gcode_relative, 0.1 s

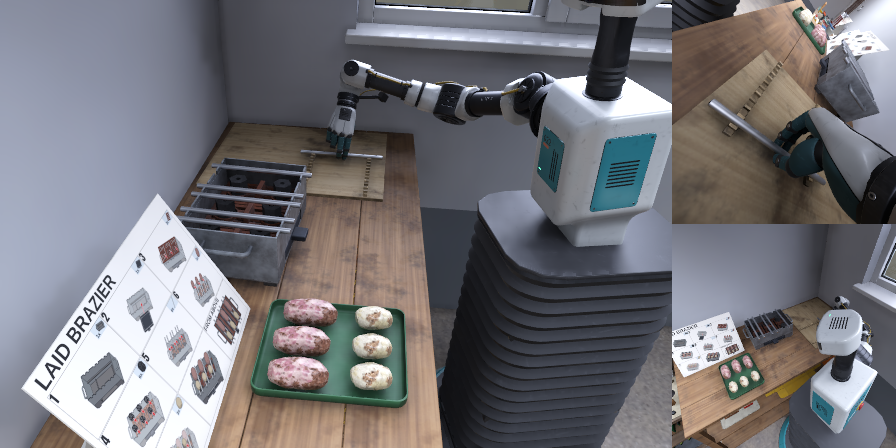R 427 -560 829, 14 -3 -99, 23 97 0, 8, tips 15 33 125, 24 56 126, 6 57 126, -10 40 66, -21 39 59. Base. Camera 638 867 1561, -12 -82 -57, -99 12 3

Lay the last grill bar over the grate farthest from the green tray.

G91 G1 X0.0 Y0.0 Z0.0 A0.0 B0.0 C0.0 S0.0
M100 (thumb) 0.5 2.2 -0.8
M100 (index) -0.3 -1.4 -0.8
M100 (middle) 0.1 -1.7 -0.8
